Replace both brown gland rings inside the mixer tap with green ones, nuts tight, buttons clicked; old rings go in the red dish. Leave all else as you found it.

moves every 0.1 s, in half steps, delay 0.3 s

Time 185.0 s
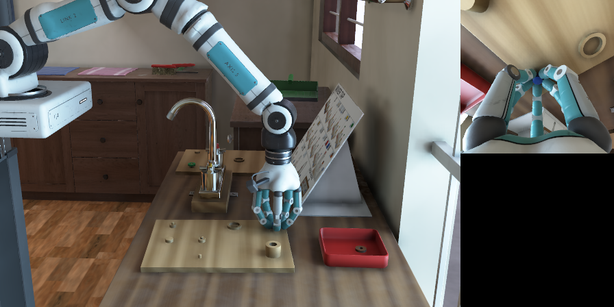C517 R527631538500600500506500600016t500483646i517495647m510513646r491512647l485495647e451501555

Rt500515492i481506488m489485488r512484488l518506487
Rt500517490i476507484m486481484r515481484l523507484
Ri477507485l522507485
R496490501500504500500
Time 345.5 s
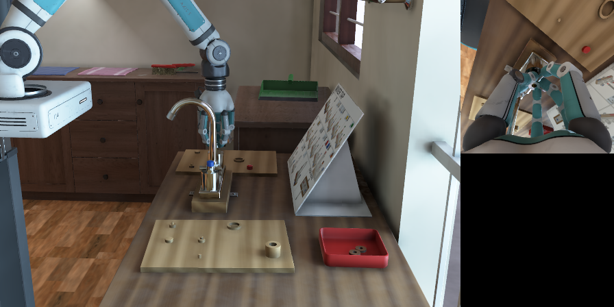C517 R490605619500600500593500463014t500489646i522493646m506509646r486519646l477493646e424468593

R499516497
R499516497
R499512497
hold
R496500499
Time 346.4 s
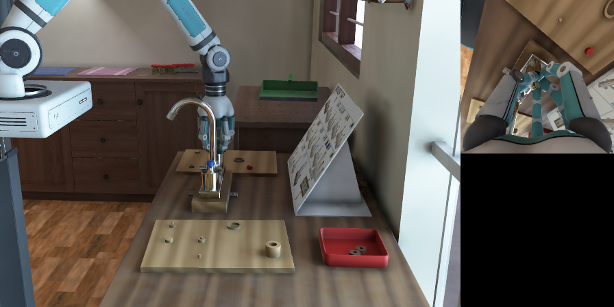C517 R490609619500600500593500463014t500489646i522493646m506509646r486519646l477493646e426470594

Rt500501500i499500500m500499500r500499500l501500500
Rt500499500i501500500m500501500r500501500l499500500
R499498497502498501500m500501500r500501500
Rt500499499i500500499m500501499r500501499l499499499
R499494497t500499499i501500499r499501499
R498474499t500495500i504498500m503504500r497504500l495498500
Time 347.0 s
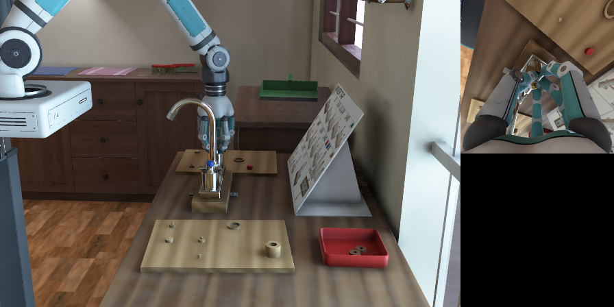C517 R490609619500600500593500463017t500488647i524492647m507510647r485520646l476493646e426470594

R501454503t500487500i509497500m508511500r494509501l491496501
R524454523t500485500i510497500m509513500r494509501l490496501
R548472546i506498501r496506501l494498501
R564500560r499502500
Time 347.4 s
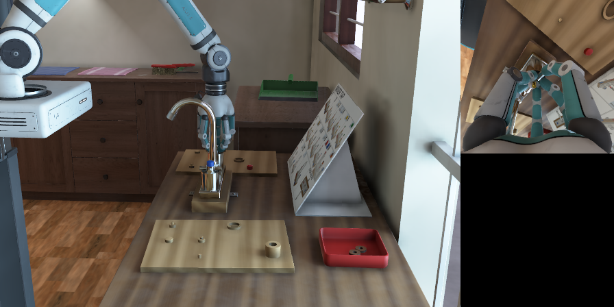C517 R490607619500600501593500464020t500486646i525492646m508511646r484521645l474492645e425469594

R565520563i499500500m502502501r501499500l501500500
R562536559i498501500
R557546556i497501500r502498500l503501500
R548560546i497501500r502498500l503501500
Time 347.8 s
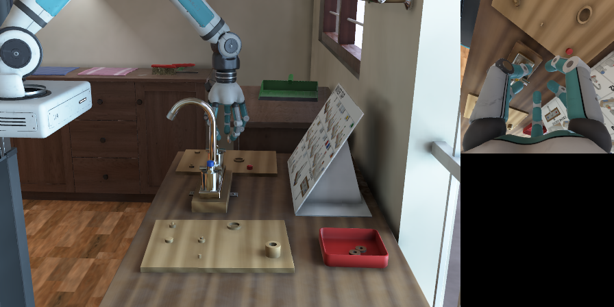C517 R499602628500600501593500464046t500472646i534489647m516523646r478529647l466489647e428472597

R537568534501502498500i497501500r502497500l503501500
R523562520i497501500r502497500l503501500
R509544510i497501500r502497500l503501500
R499522502l503501500
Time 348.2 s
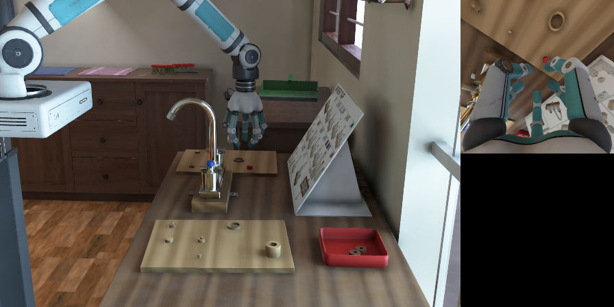C517 R512612640499600500593501464045t500471646i531490647m517523647r480527646l468490647e439487604

hold
hold
hold
hold
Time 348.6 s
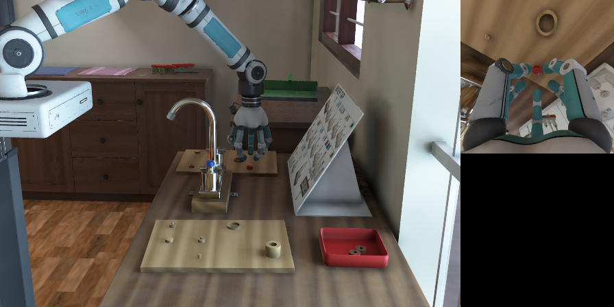C517 R515622643500600500593500463043t500471646i528491647m517523647r482524646l471491647e443496607

R499520497
R499542497
R497544497
R498528499500500500500
hold
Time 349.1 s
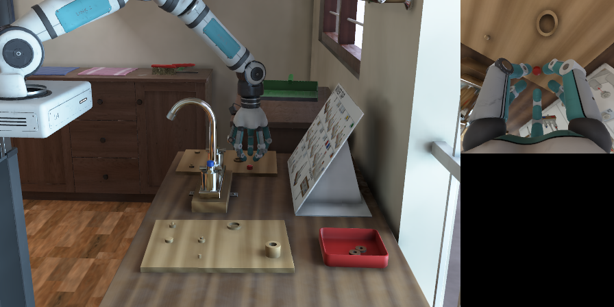C517 R515624643500600500593500463042t500471646i528491647m517523647r483524646l472491646e443497608

hold
R497500497
hold
hold
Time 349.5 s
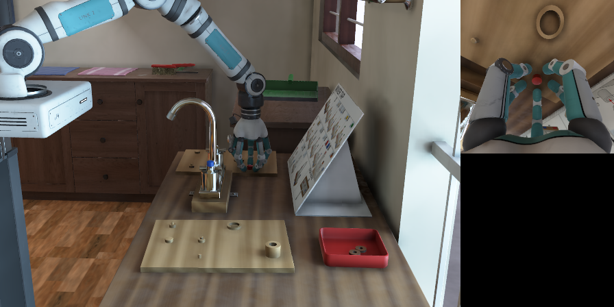C517 R515631643500600500593500463042t500471646i528491647m517523647r483524646l472491646e445501609

hold
Rt500501500i499501500m499499500r501499500l501501500
Rt500504500i495502500m497496500r503496500l504502500
hold
Rt500504500i495501500m497496500r503496500l504501500
Rt500504500i495501500m497496500r503496500l505501500
Rt500504500i495501500m497496500r503496500
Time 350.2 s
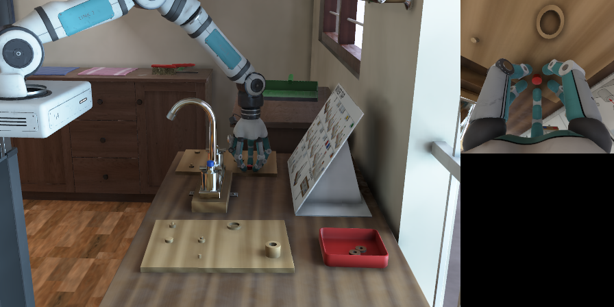C517 R515631643500600500593500463038t500473646i525492647m516521647r484522646l474492646e445501608

Rt500504500i495502500m497496500r503496500l504501500
Rt500504500i495502500m497496500r503496500l504502500
Rt500504500i495502500m497496500r503496500l504502500
Rt500504500i495502500m497496500r503496500l504502500
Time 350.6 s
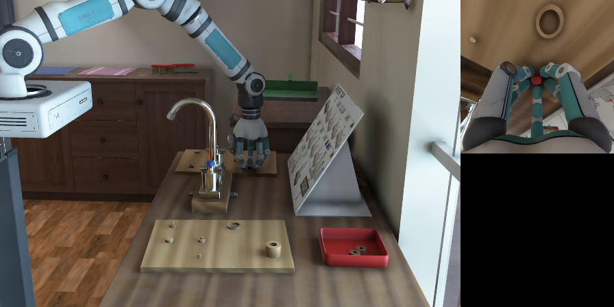C517 R515631643500600500593500463027t500478646i520493647m513517647r487517646l479493646e445501608

Rt500504500i495502500m497496500r503496500l505501500
Rt500504500i495502500m497496500r503496500l505501500
Rt500499501i500500499m497496500r501500500l500499500
Rt500503498i494502496m496495496r504495496l506502496
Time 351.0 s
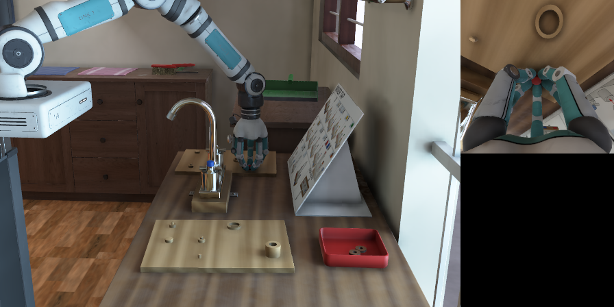C517 R515631643500600500593500463017t500483646i515495647m509513647r490513647l483495647e445501608

Rt500510494i485505490m491488491r509488491l515505491
Rt500517490i477507485m487483485r513482485l523508485
R496496499500498500500t500517490i477508484m487482485r514481485l524508484
R498482499500492500500i477507485r513481485
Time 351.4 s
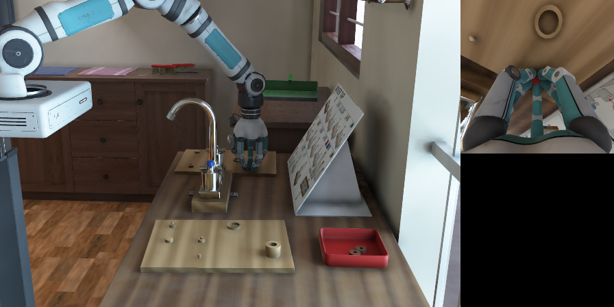C517 R515631643500600500593500463014t500483647i514495647m508510647r491512646l484495647e445501608

R497464497500486500500l524506484
R494446494500476500500i478506485
R487436487500466500500
R479432480500462500500
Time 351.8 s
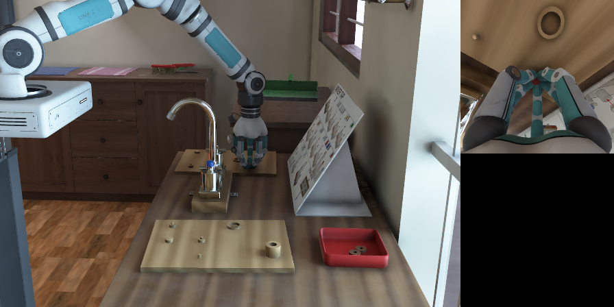C517 R515629643500600500594500467011t500485646i512496646m507510646r492511646l485496646e445501608

R474434472500462500500
R467440466500462500500
R462446462500462500500
R458452456500464500500
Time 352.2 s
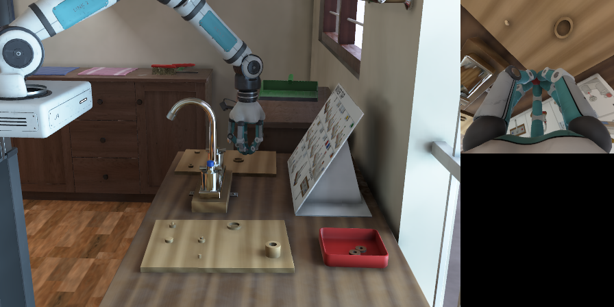C517 R512616640500600500600500491011t500485646i512496646m508510646r492511646l485496646e441491606

R455460453500464500500
R454466450499462502500
R452474450497462501500
R450484449498464499500
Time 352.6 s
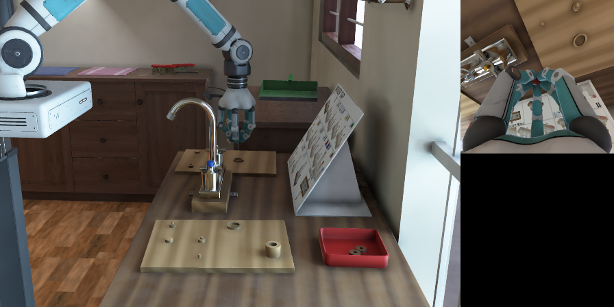C517 R504605631500600500598500518011t500485646i512496646m508510646r492511646l485496646e433478600

R453492452500464500500
R464504462499474502500m487483486r512481486l524505484
R477514475499484502500
R487512489
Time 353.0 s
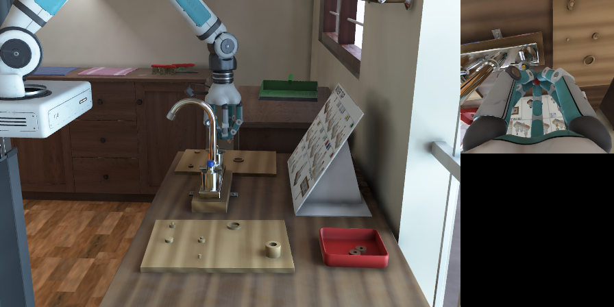C517 R494601621501600500589499545011t500485646i512496646m508510646r492511646l485496646e425469594

R495504496500498500500
hold
hold
hold
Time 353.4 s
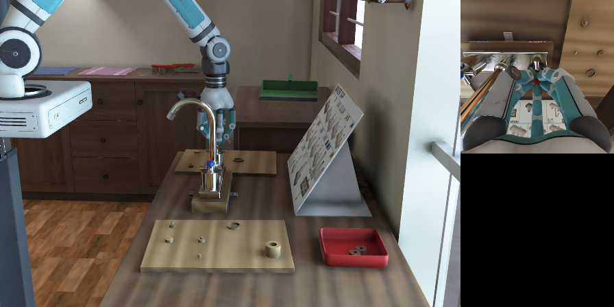C517 R489603617500600500584500554011t500485646i512496646m507510646r492511646l485495646e423467592

R498502499t500516490i478505485r512481486
R497506501
R497510501
R498510499
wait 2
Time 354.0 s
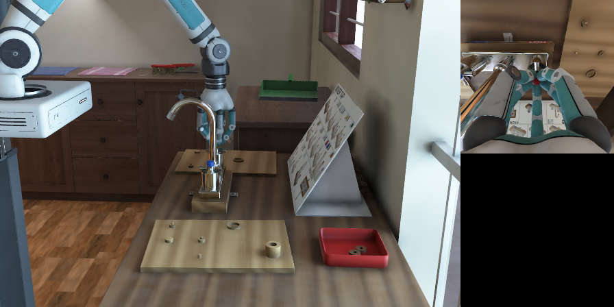C517 R489604617500600500584500554011t500485646i512496646m507509646r492511646l485495646e424467592

R496498499
hold
hold
hold
hold
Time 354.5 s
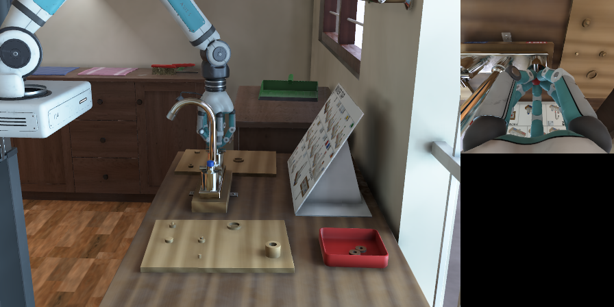C517 R489606617500600500584500554011t500485646i512496646m507510646r492511646l485495646e425468593

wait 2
Rt500509495i488502494m493491494r506490494l513503493
Rt500499500i499500500m500499500r500499500l501500500
Ri501500500m501500500r500501500l499500500
R496500499501498498500m501500500
Rt500500499i501500499m500500499r500500499l500500499
R497498497t500499499m501501499r500500499l500499499
R497490497t500496500i504498500m502503499r498502499l497498499
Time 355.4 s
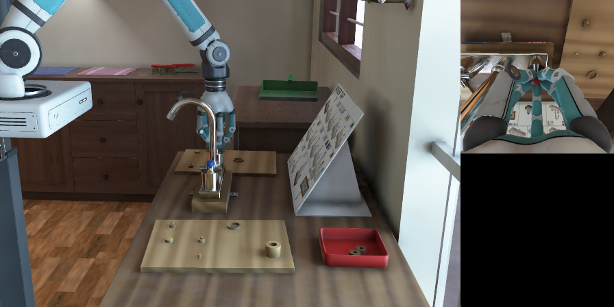C517 R489605617500600500584500554014t500483646i513496647m508511647r491512647l483495647e425468593

R497480497500502500500r498503499
R499474497t500498500i502499500
R499476496i502499500m502502500l499500500
Rt500500501i503499501m502503501r499501501l500500501
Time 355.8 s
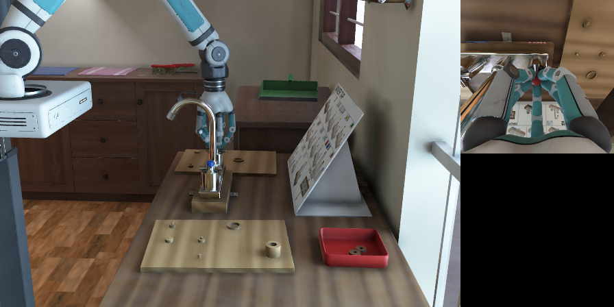C517 R489605617500600500583500555018t500482646i515496646m509512646r490513646l482494646e424467592

R499494497r499501501
hold
Ri501500500
R498498499
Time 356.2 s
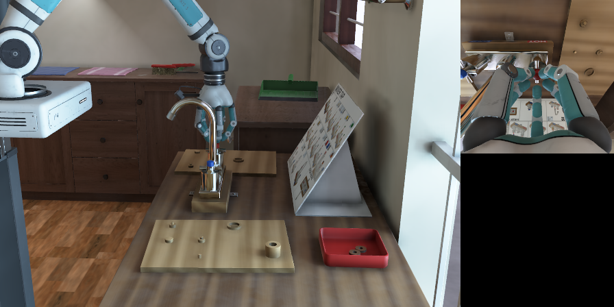C517 R489601617500600500584500554023t500480646i518494646m511515646r488516646l480493646e422466592

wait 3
Rt500504500i497501500m498498500r502498500l504501500
Rt500506500i495502500m497496500r503497500l505502500
Rl505502500
Rt500506500i495502500m497496500r503496500l505502500
R499498497500498500500t500506500i495502500m497496500r503496500l505502500
Rt500506500i495501500m497496500r503496500l506502500
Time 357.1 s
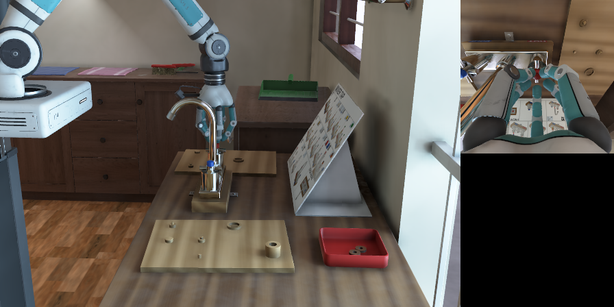C517 R489601617500600500584500554021t500482647i518494647m511515647r489515646l482494647e422466592

Rt500506500i494502500m497496500r503496500l506502500
Rt500506499i494502499m497495500r503496500l506502499
R496504499t500506499i493502501m497495500r503495500l509502501
R496512499500502500500i491502500m495493501r504494499
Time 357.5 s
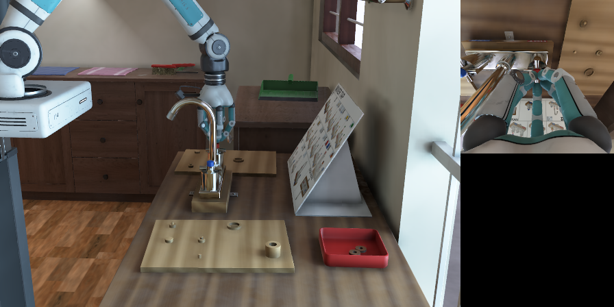C517 R489601617500600500583500555009t500489647i513496647m508511647r492511647l487496647e422466592

R498518499i492502500r505492501
R499518497t500508496i489503496m495492495r505493496l512503495
R496524499t500510495i487504494m494491493r506492493l513504494
R496530499t500512494i484505493m492489492r507491491l516505493
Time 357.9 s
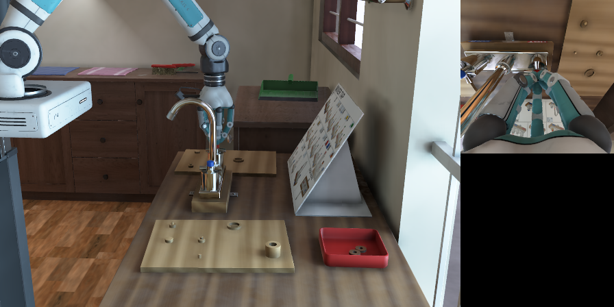C517 R489602617500600500584500555006t500491649i511497651m506509650r493510649l490497652e423466592

R496536499t500513493i482506491m490488491r508489490l518506491
R496542499r508489492
R498544499
Rt500515492i479507489m489485489r510486490l521506489
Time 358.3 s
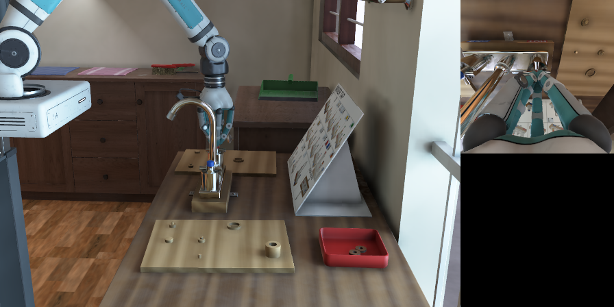C517 R489603617501600500584499554004t500491649i510497652m506508650r494508649l491497652e423467592

hold
hold
R498522499t500511493i484505491m492488491r507490492l517505491
R498504499t500495498i501500497m502502497r498503497l499499498
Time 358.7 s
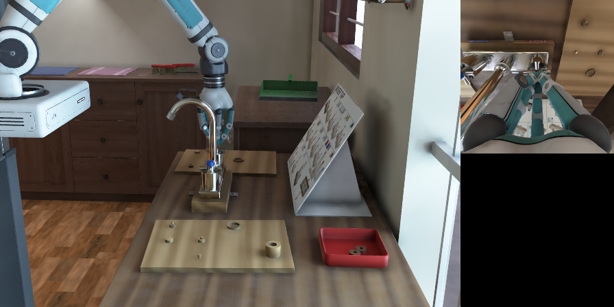C517 R489603617501600500584499554003t500491649i509497652m506508650r494508648l491497651e424467592

R498500499t500476500i522492499m513518498r487517498l479493498
R498498499t500473498i526491497m517523498r484522499l472491497
R497496497i532490497l469490494
R497488497t500488498i516495496l482494496
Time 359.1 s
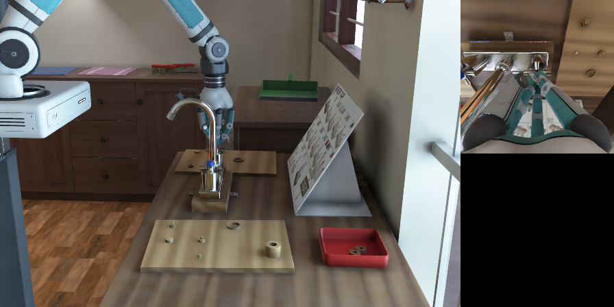C517 R489603617500600499584500554005t500490649i509497652m506508649r494509648l491497651e423467592

R499466502l493498498
R502442511t500498500i500500499
R509418522l501500501
R513406530
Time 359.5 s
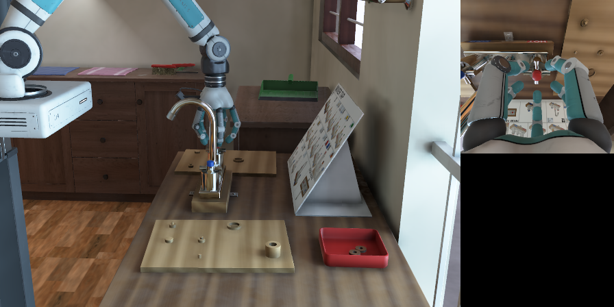C517 R489602617500600500584500554056t500464647i536488648m521529647r479529647l464488646e422466592

R515400535
R515402537
R514418532
R511438523
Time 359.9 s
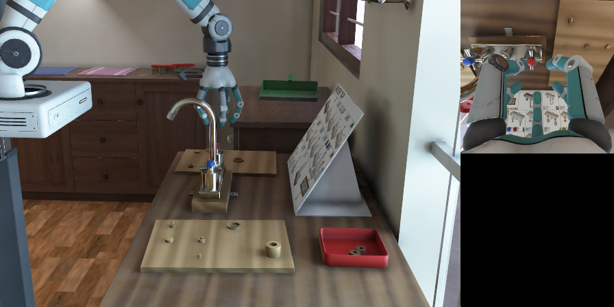C517 R491586621500600500584500554060t500462647i537488647m523531647r478531647l463488646e416462591

R504466512
R499488502
hold
hold
